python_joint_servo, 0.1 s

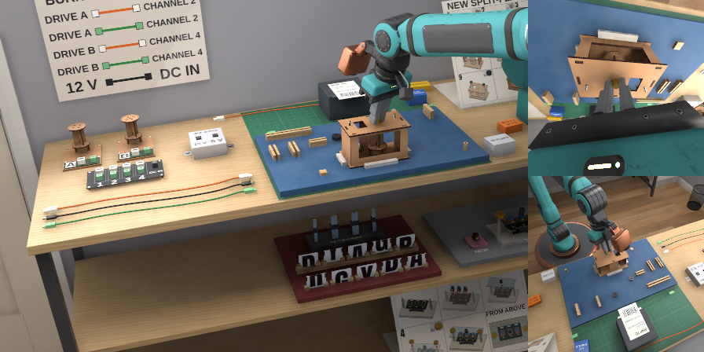R joints -42 -7 109 -1 59 2, 506 394 124, 24 20 -95, -64 76 0, 12. Camera -995 382 808, 86 17 -48, 15 -99 -8
arm.servo_j([-0.727, -0.114, 1.910, -0.010, 1.025, 0.031])
arm.gripper.move(0.012)

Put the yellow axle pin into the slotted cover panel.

arm.servo_j([-0.727, -0.112, 1.914, -0.009, 1.020, 0.030])
arm.gripper.move(0.000)
